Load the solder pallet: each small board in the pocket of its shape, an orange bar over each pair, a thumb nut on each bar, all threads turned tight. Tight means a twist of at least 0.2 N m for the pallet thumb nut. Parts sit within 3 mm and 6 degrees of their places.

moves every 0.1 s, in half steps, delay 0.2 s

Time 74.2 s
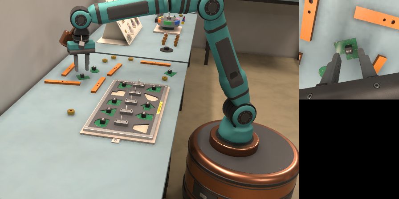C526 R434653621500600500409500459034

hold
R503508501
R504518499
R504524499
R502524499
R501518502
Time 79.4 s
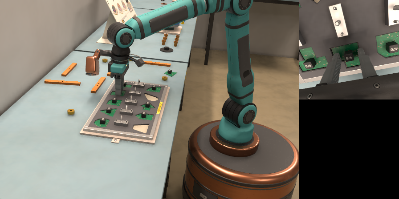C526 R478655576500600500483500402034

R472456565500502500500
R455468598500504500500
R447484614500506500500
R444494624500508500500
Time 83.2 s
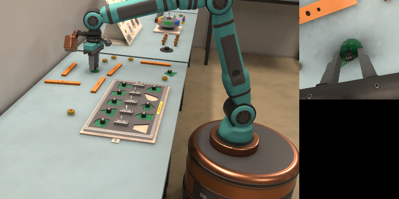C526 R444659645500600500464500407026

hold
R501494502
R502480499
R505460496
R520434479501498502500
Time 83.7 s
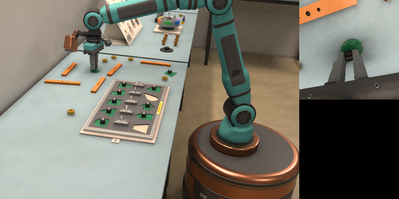C526 R444659645500600500464500407015

R538420461
R560430435500496500500
R578452415500494500500
R587476400500492500500
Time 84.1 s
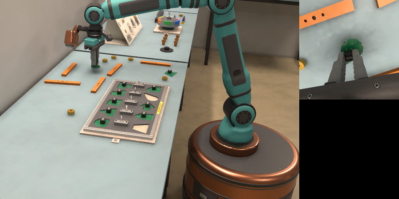C526 R447649641500600500465500406015

R591486394498492501500
R593490394497492499500
R594494395497492499500
R596494395499492498500
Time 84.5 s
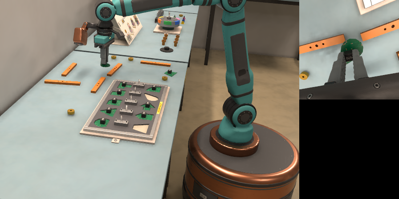C526 R461645625499600501469500405015

R596494395500492500500
R596494395500492500500
R594492395498492501500
R594494395497492499500
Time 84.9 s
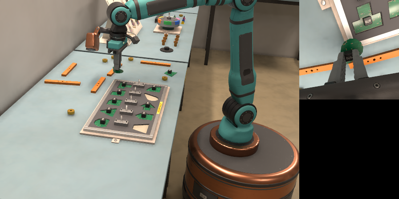C526 R477644607500600501474501404015

R594492395497492499500
R594494395499492498500
R592496396499492498500
R588504402
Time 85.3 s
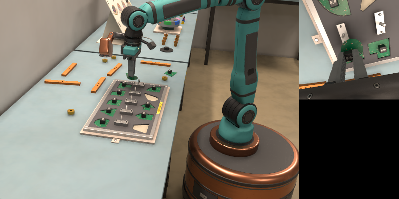C526 R493644590500600500478500402015

R578516415498494501500
R555526439
R534530462
R515522483499498498500
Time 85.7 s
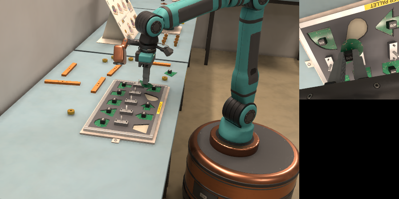C526 R508646573499600500482500402015

hold
hold
R503498501
hold
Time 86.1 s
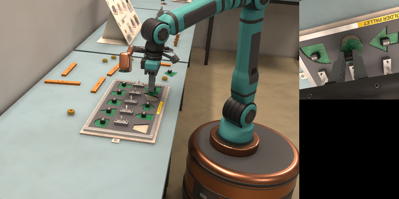C526 R509649571500600500483500401015

hold
R503508503
R502516506500502500500
R502524506
R501526504
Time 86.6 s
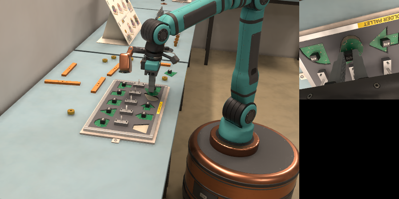C526 R509650571500600500483500401015

R503522503
R503518501
R503512501
R503508501
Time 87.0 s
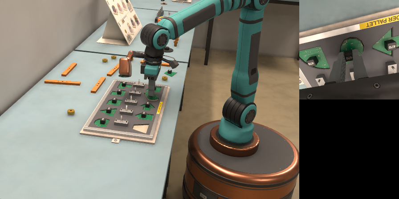C526 R510654571500600500482500402015

R503504501
R501502502498500501519
hold
hold
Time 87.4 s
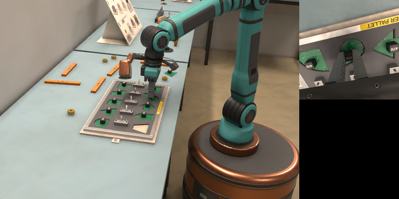C526 R510656571500600500482500402023

hold
R503494501
R503480503
R506464509
R515454537500502500500
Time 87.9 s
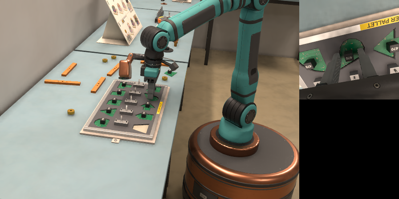C526 R509656571500600500482500402034

R525456572500504500500
R536468606500508500500
R541482624501512502500
R544494631501514502500
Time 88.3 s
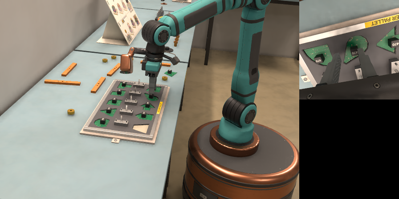C526 R512649580500600500480500402034

R543500634502516499500
R544500635502518499500
R544500635502518499500
R546500635500518500500
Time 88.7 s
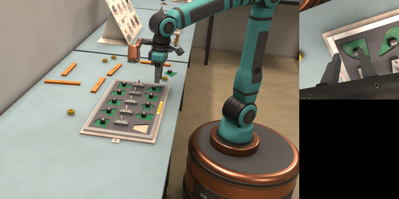C526 R518649599500600500473500404034

R546500635500518500500
R546502635501518502500
R545502633503518501500
R542506625503516501500
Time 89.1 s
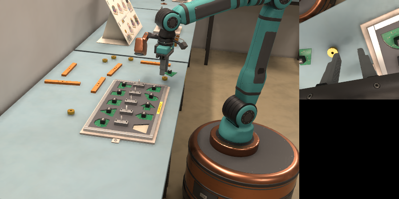C526 R526649624500600499462499408034

R536510611502514499500
R527518584502512499500
R518520555
R511516528
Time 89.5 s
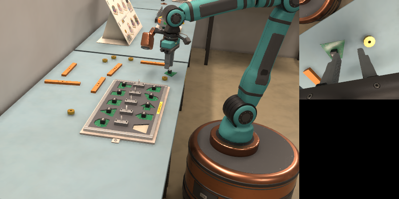C526 R531650641500600499455499411034

R505508513502502499500
hold
hold
R502498499
